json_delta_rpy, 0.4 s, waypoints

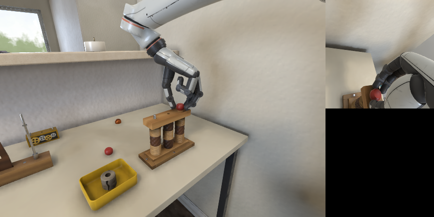R 546 -109 177, 0 1 -100, -64 -77 -1, 26, tips 22 42 177, 34 91 178, 9 89 178, -14 61 79, -32 60 72. Base. Camera 186 276 360, 72 -60 -36, -65 -76 -1

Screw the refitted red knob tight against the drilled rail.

{"arm": {"position": {"x": -1.3, "y": -0.9, "z": 1.4}, "rotation": {"roll": -0.3, "pitch": -0.3, "yaw": 46.2}, "grip": 0.24, "thumb": {"thumb_x": 0.0, "thumb_y": -2.6, "thumb_z": -1.0}, "index": {"index_x": 0.0, "index_y": 2.7, "index_z": 0.2}, "middle": {"middle_x": 0.0, "middle_y": 3.0, "middle_z": 0.0}, "ring": {"ring_x": 0.0, "ring_y": -3.3, "ring_z": 8.4}, "little": {"little_x": 1.9, "little_y": -5.2, "little_z": 6.4}}}
